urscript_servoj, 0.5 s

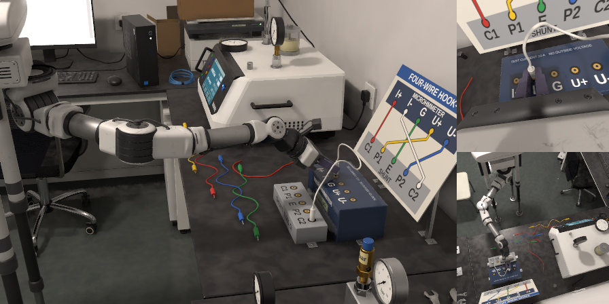R joints 53 89 -96 70 -121 35 39, 1020 -210 130, 82 -6 -56, -7 -100 1, 11. Torso joints 621. Camera 418 -1430 804, 22 88 -42, 97 -24 -1
servoj([0.9262, 1.5519, -1.6703, 1.2211, -2.1062, 0.6068, 0.6723])
rq_move(229)
set_torso([0.621])

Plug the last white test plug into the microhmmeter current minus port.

servoj([0.9124, 1.5190, -1.6840, 1.1934, -2.1300, 0.5842, 0.6749])
rq_move(255)
